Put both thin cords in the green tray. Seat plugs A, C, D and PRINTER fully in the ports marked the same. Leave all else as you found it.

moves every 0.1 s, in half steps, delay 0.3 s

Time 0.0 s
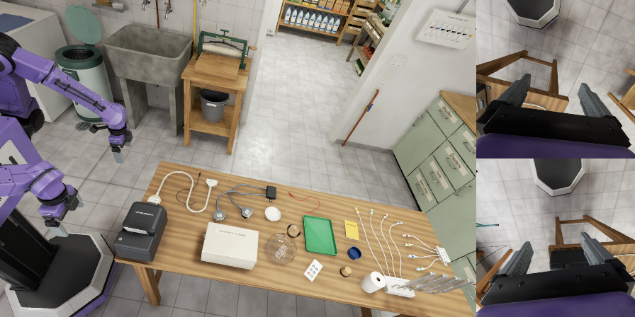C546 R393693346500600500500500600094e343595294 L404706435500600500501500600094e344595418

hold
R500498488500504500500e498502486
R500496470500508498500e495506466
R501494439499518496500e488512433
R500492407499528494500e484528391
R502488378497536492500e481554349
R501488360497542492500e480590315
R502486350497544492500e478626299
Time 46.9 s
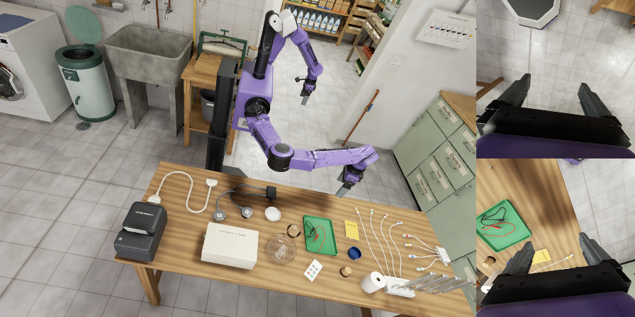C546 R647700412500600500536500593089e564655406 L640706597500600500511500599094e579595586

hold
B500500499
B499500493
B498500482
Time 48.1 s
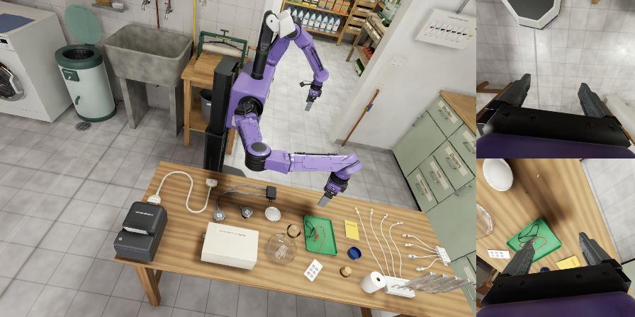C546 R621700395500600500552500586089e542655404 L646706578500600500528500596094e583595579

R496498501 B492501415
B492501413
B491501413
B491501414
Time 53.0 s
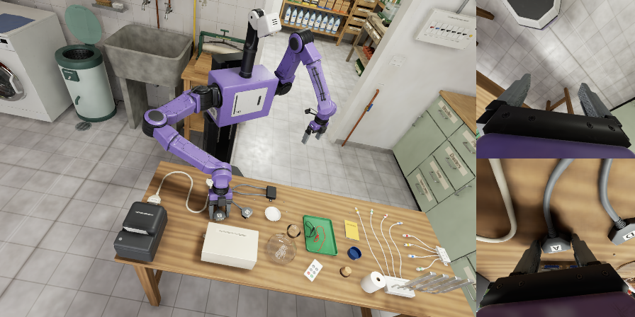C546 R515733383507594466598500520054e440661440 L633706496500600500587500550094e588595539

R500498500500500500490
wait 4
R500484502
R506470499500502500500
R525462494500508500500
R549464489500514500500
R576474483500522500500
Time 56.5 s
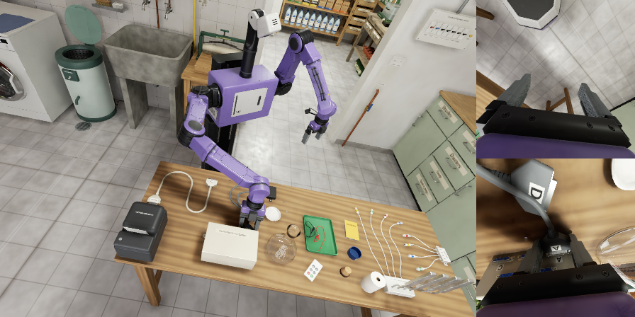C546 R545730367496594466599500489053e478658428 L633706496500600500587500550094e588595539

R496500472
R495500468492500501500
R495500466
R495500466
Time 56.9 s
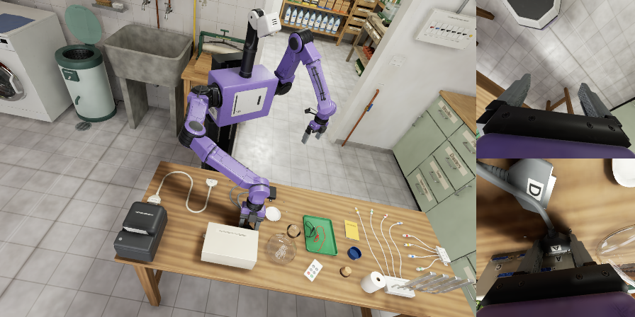C546 R545730366496594466599500488053e479660428 L633706497500600500587500550094e588595539

hold
hold
hold
R497500480494502499500
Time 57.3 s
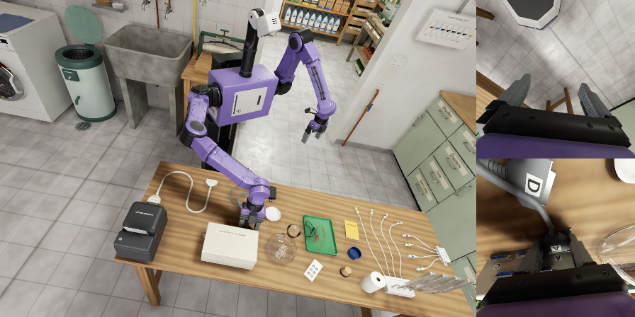C546 R545730365496594466599501489053e480660428 L633706497500600500587500550094e588595539

R498500488
R500500498496500499500
R499498506498500498500
R499498508
hold
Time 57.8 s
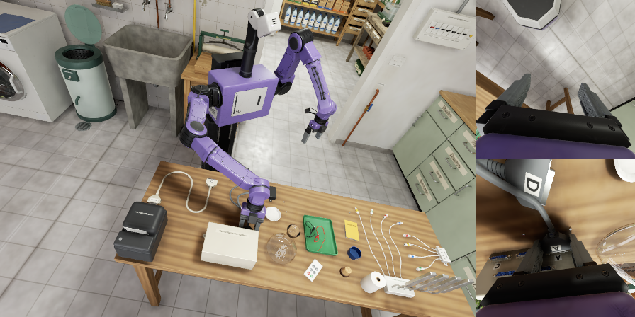C546 R545730365495594466599501488053e480660428 L633706497500600500587500550094e588595539

hold
hold
R501498508502500500500
hold
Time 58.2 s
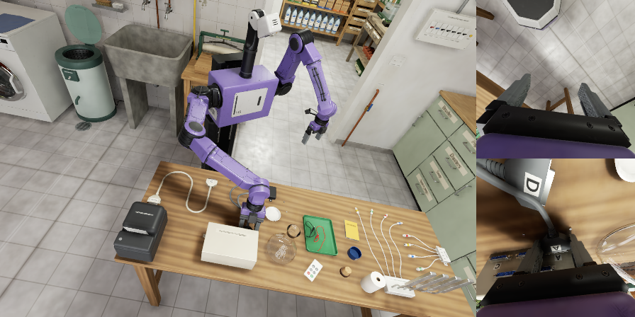C546 R545730365496594465599500488053e478659428 L633706496500600500587500550094e588595539

hold
hold
R501500504502500500511
R500500502
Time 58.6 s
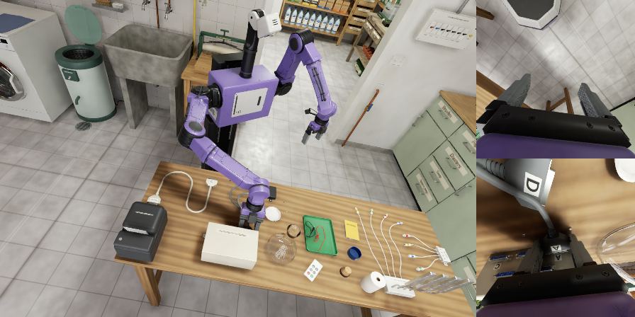C546 R545730365496594465599500488053e478659428 L633706496500600500587500550094e588595539

hold
R498498500
R499486508
R501472520500498500480
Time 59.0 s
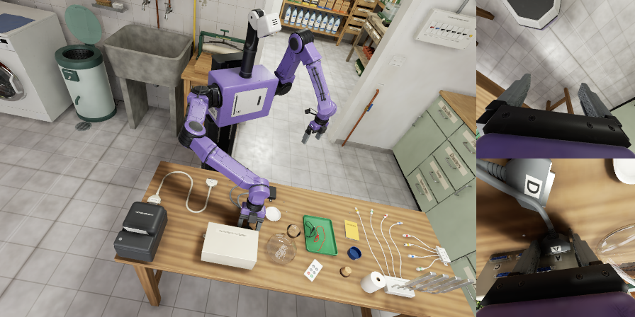C546 R545730365496594466599500488064e479659428 L633706496500600500587500550094e588595539

R498458543502484502500e464482503
R493454562506468501500e442484507
R489458587512444502500e425490509
R480464606516426502500e415496513
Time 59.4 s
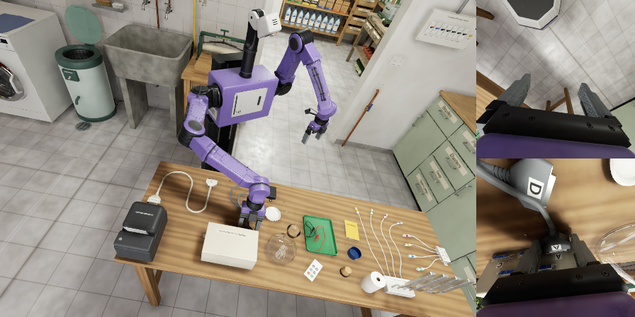C546 R545728366496594466599500489054e478658428 L633706496500600500587500550094e588595539

R475486601519416505500e421508514
R480502570517434504500e439506513
Re467508507
R494502517506480501500
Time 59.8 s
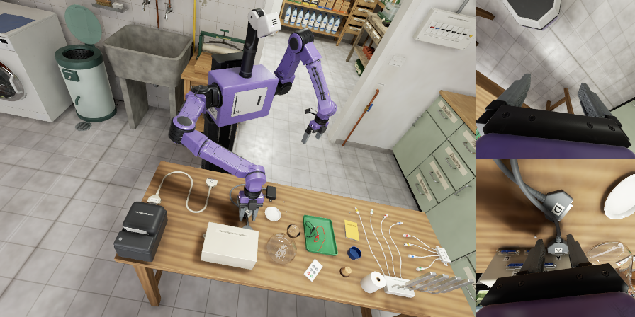C546 R543722378504595470599501516044e469656429 L633706497500600500587500550094e588595539

hold
hold
hold
hold
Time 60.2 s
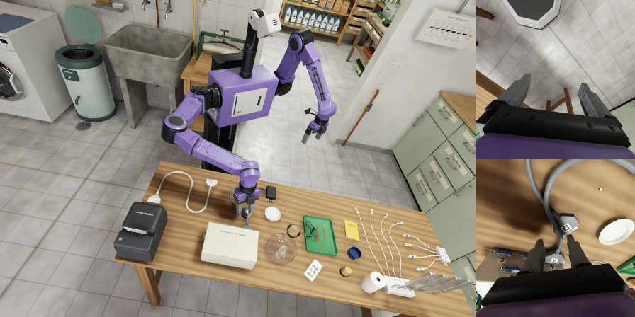C546 R541723384508597478592501538044e461657431 L633706496500600500587500550094e588595539

R492500513504502501506
R482498531509504503500
R468496559517508506500
R455496580524512509500
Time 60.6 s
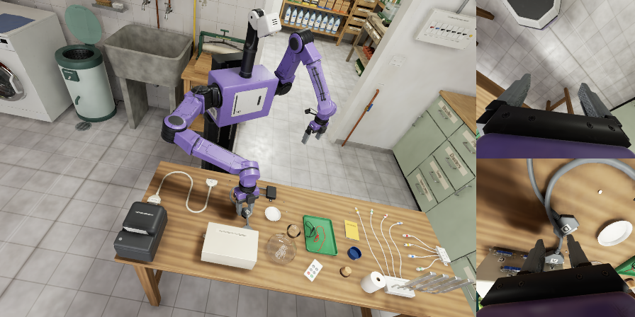C546 R541723385508597478592501539044e461658431 L633706496500600500587500550094e588595539

R447498593528512510500e462494514
R445496595530514510500
R452498584526512508500
R463498566521510507500
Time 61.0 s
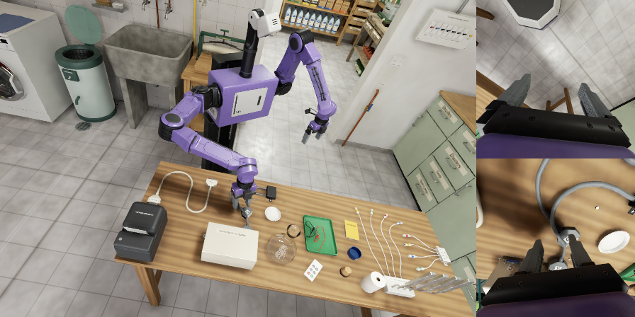C546 R537723393505599485593500535050e458656432 L633706496500600500587500550094e588595539

R476498544
hold
hold
hold
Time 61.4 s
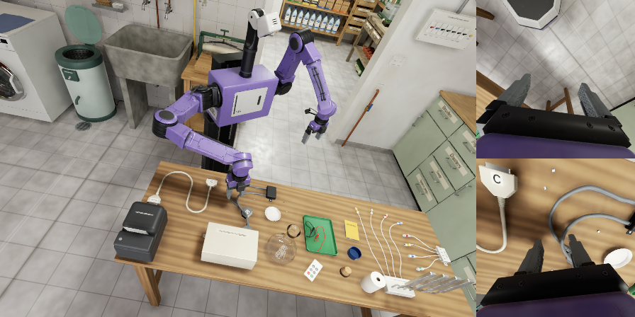C546 R530722405501600498595500530050e452655434 L633706496500600500587500550094e588595539

hold
hold
R496512503500506500468
R491524505500512500500
R487540508500514500500
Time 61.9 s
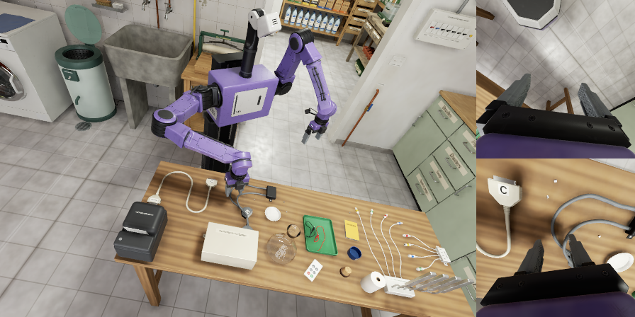C546 R529722407500600500596500529050e451655435 L633706496500600500587500550094e588595539

R487548508500514500500
R491550505
R495548505e500524498
R498538502e502518498
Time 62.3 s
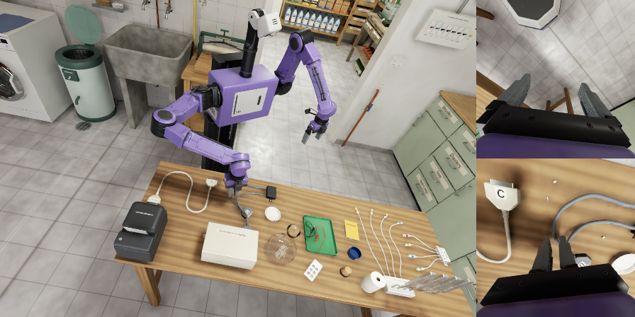C546 R528726408500600500597500524018e450656435 L633706496500600500587500550094e588595539

R500528500e504514497
R500516500e500504500
Re500502500
hold
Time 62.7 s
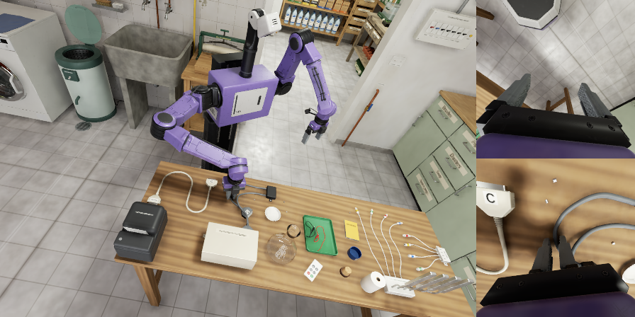C546 R527733408500600500598500521018e450659435 L633706496500600500587500550094e588595539

R500500500500500500482
hold
hold
hold
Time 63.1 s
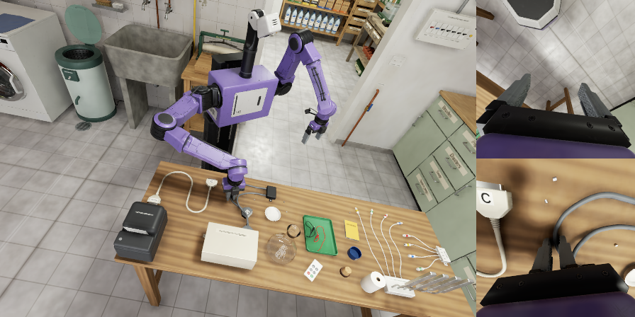C546 R527734408500600500598500521018e450659435 L633706496500600500587500550094e588595539

R498500500500502500500
R496500503500514500500
R490500503500526500500
R487500506500538500500
R483498507500544500500
R483498509500548500500
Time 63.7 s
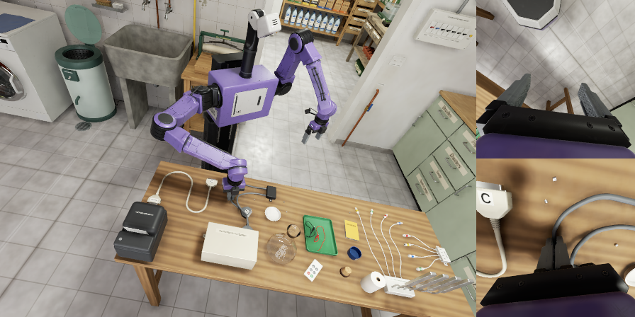C546 R527734408500600500598500520008e450659435 L633706496500600500587500550094e588595539

R483498509500548500500e483498509
R483500509500548500500e483500509
R483500509500548502500e483500509
R483500507500550502500e483500509
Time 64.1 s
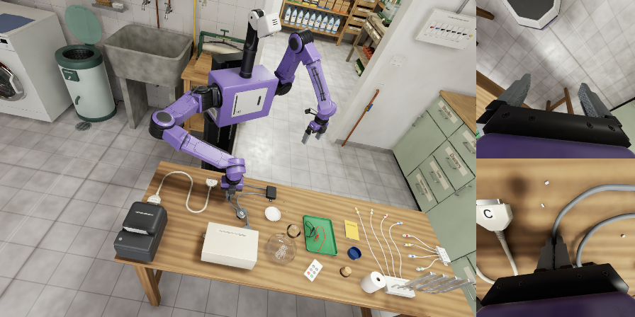C546 R525734409500600500600500499008e448658436 L633706496500600500587500550094e588595539

R483498507500550500500
R485498508500550500500
R485498508500548500500
R485500508500546500500
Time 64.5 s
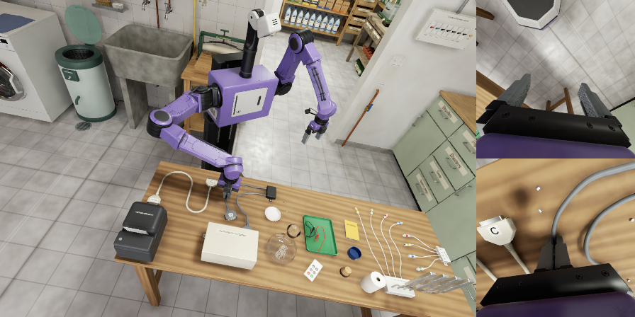C546 R522734411500600500597500474007e445658437 L633706496500600500587500550094e588595539

R487500506500542500500
R491500505500530500500
hold
hold
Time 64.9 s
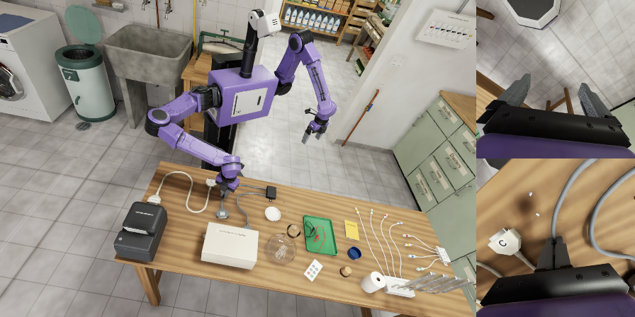C546 R520734412500600500587500451007e443658438 L633706496500600500587500550094e588595539

hold
hold
hold
R498500500500502500513
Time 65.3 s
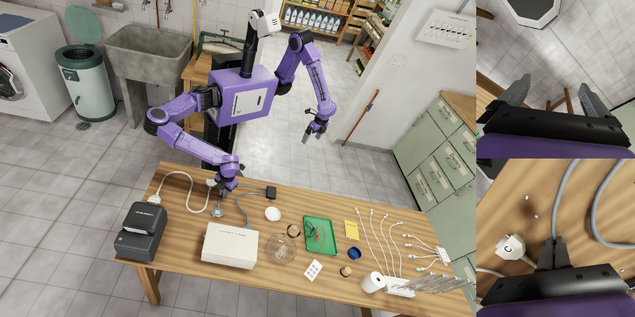C546 R519734412500600500580500440007e442658439 L633706496500600500587500550094e588595539

R498496500
R498482500
R500464500500500500500
R500446500500494500500
R498438502500486500540
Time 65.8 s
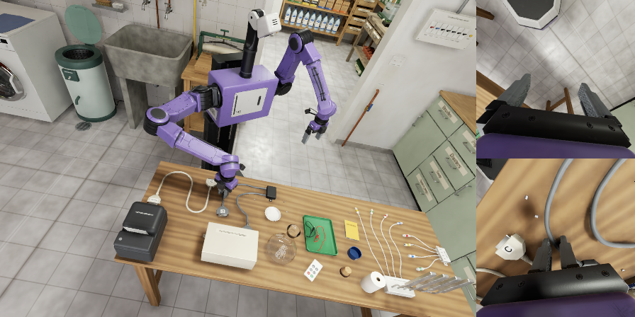C546 R519734412500600500580500440021e442658439 L633706496500600500587500550094e588595539

R494446503498466500540e489498508
R492462503494446501528
R488478504492428503500
R488488504492416501500
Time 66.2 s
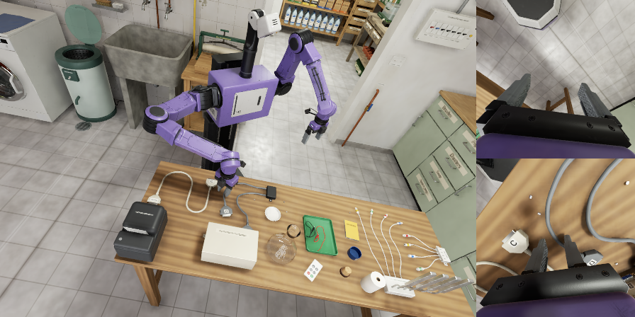C546 R518728412500600500581500441050e441656440 L633706496500600500587500550094e588595539

R487492506492410501500
R487492506492406501500
R487492508492406501500
R489492506490406500500
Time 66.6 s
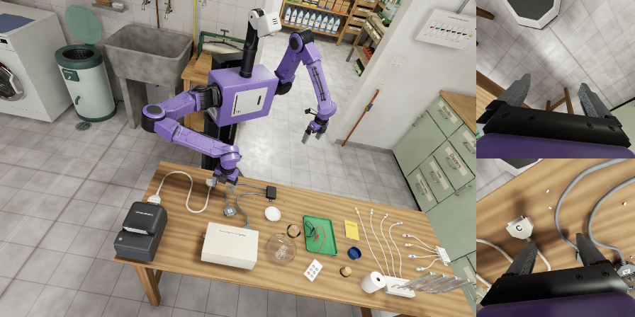C546 R517723413500600497595499469078e438656442 L633706496500600500587500550094e588595539

R489492508491406497500
R491492507491406497500
R489492508491406495500
R491492507493406495500
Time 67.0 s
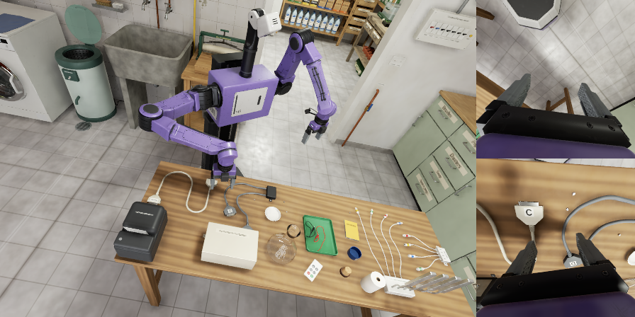C546 R515722414502600493599499517078e435658444 L633706496500600500587500550094e588595539

R489494508493406493500
R491494509495406493500
R489494510495406493500
R490492512497406492500
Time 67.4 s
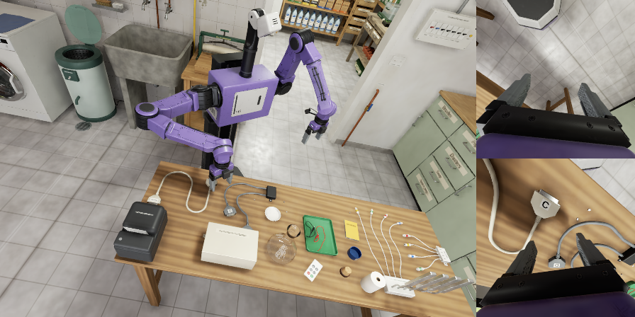C546 R514720415508599491579499561078e430660448 L633706496500600500587500550094e588595539

R490492512497406492500
R490492512499406490500
R490492512499406490500
R490492512499408490500
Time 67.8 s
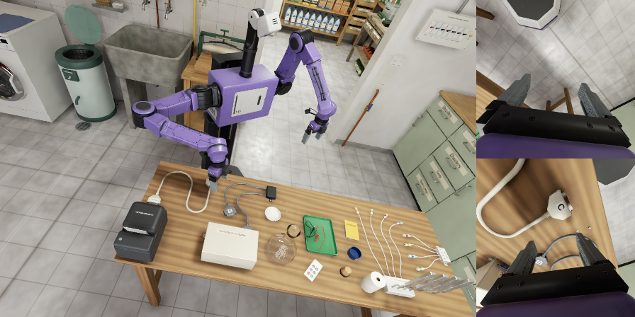C546 R512720416516599494541499591078e426661452 L633706496500600500587500550094e588595539

R490494512499416492500
R491494509499430492500
R493496507499454496500
hold
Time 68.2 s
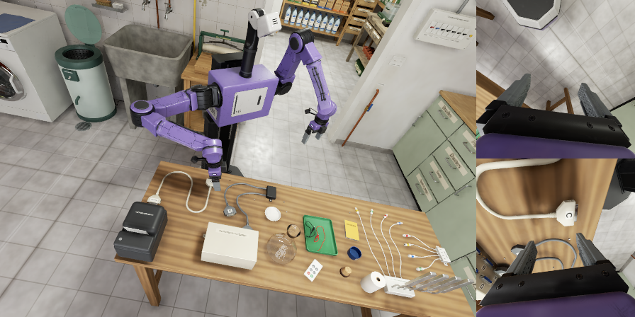C546 R511718418521598503494499600078e424662455 L633706496500600500587500550094e588595539

hold
R500500500
hold
hold
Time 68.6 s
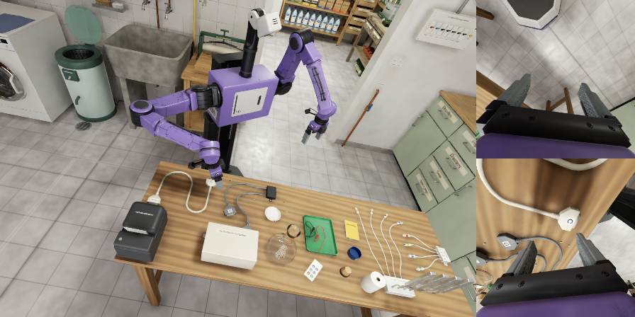C546 R509718419523597509464500593078e424663455 L633706496500600500587500550094e588595539

R507500493502514498500
R512500484502528498500
R522502468501550496500
R528502457499568496500
R535502450499580496500e515498480
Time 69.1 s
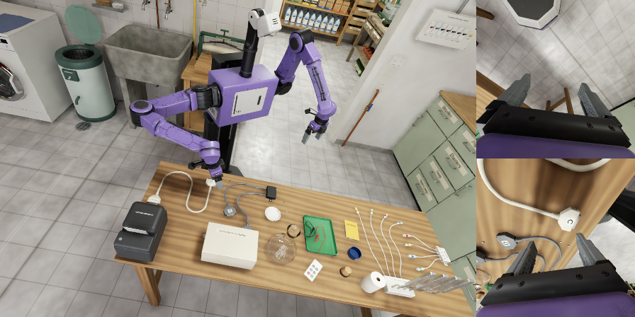C546 R509718419523597509464500593078e424663455 L633706496500600500587500550094e588595539

R536502446499588494500e519500477
R536502444499590494500
R536502444497590494500
R534506444497590494500
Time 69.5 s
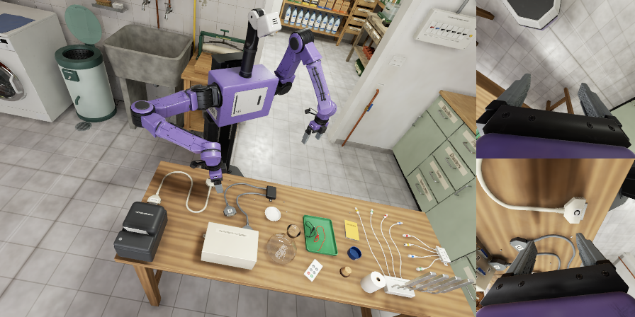C546 R513718414526597502493500600078e425662453 L633706496500600500587500550094e588595539

R532510445495590495500
R530516447495592495500
R529518449495590495500
R527522451495590495500
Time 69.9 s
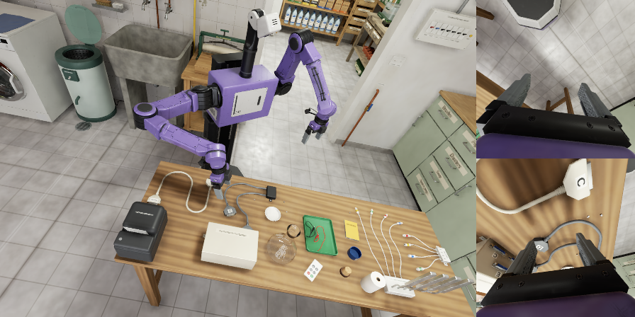C546 R518718406526596489538500592078e429661449 L633706496500600500587500550094e588595539

R525522454495586497500e549494462
R520520461495574497500e548494467
R518516469495560497500
R511512480496538499500
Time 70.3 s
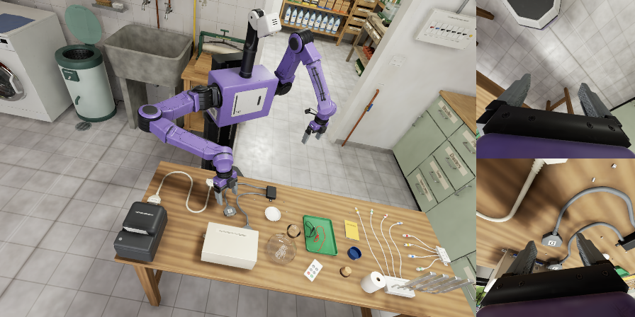C546 R523721398520595476576500565078e435659444 L633706496500600500587500550094e588595539

hold
hold
hold
hold
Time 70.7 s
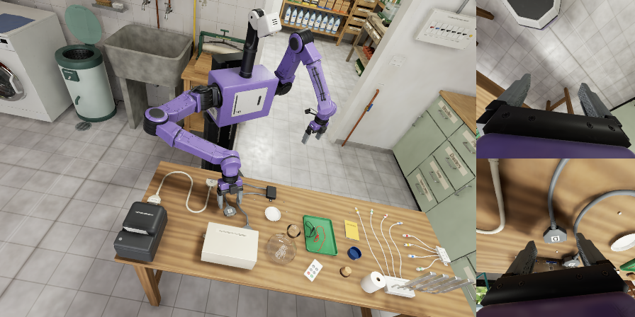C546 R526724392512594469594500535078e442658439 L633706496500600500587500550094e588595539

hold
R499502494500504500482
R500504488500508500500
R500516484
R502530486
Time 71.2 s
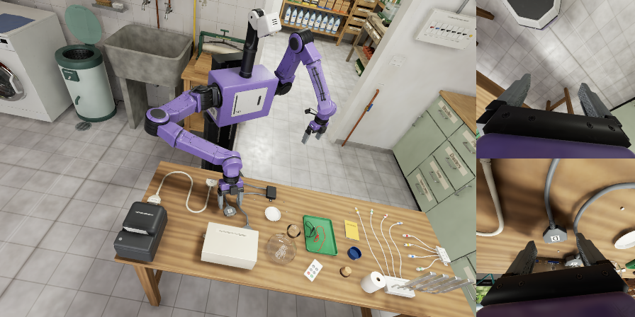C546 R526724392511594468595500532078e443658439 L633706496500600500587500550094e588595539

R502540490
R501544494
R502536498
R500528500
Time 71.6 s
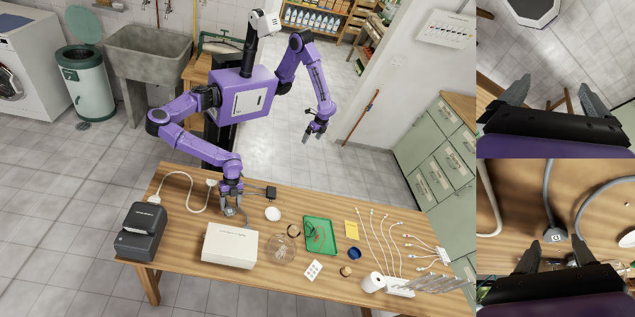C546 R526726390510594467596500529060e444658438 L633706496500600500587500550094e588595539

hold
hold
hold
R500502500500500500460
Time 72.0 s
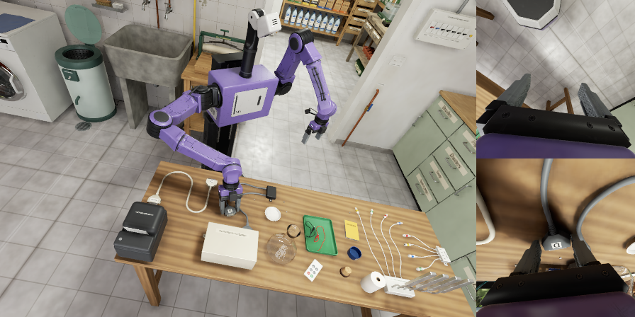C546 R526732389510594468596500529060e445659437 L633706496500600500587500550094e588595539

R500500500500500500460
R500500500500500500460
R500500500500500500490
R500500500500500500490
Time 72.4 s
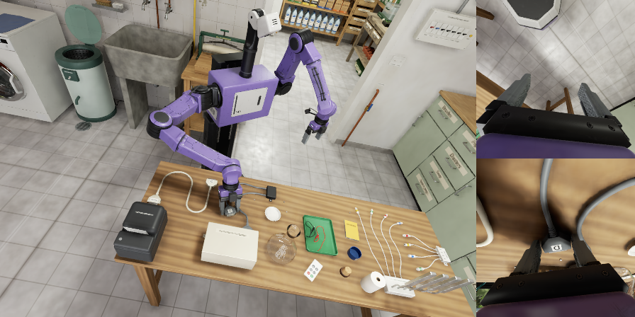C546 R526733389510594467596500529059e445659437 L633706496500600500587500550094e588595539

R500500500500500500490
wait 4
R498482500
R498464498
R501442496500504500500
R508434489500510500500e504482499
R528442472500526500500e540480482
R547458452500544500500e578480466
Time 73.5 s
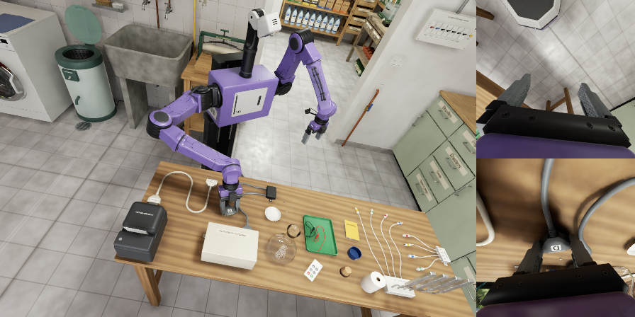C546 R526731389510594467596500529053e445659437 L633706496500600500587500550094e588595539

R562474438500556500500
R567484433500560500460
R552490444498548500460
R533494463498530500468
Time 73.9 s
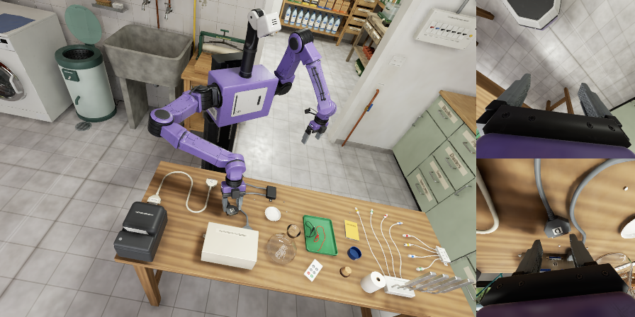C546 R529723386507594467598500519047e449656436 L633706496500600500587500550094e588595539

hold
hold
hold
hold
